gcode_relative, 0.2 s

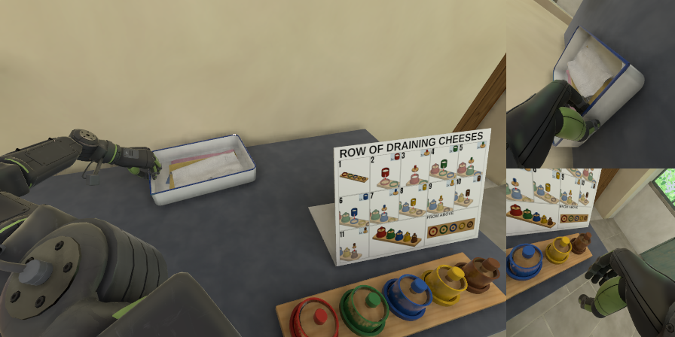R 418 -168 159, 0 1 -100, 100 0 0, 28, tips 15 25 124, 21 68 125, 4 68 125, -12 69 122, -27 71 109. L 238 695 37, 22 18 -96, -86 50 -10, 0, tips 15 -37 124, 18 -51 125, 4 -51 124, -13 -50 122, -28 -51 109. Base. Head 45 42. Camera 80 62 577, 53 52 -67, 71 -71 0

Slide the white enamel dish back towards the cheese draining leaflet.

T1 G91 G1 X0.0 Y0.0 Z0.0 A0.0 B0.0 C0.0 S28.6
T2 G91 G1 X0.0 Y0.0 Z0.0 A0.0 B0.1 C-0.6 S0.0
T2 M100 (thumb) 0.1 -1.8 -1.6
T2 M100 (index) -0.3 1.2 -1.0
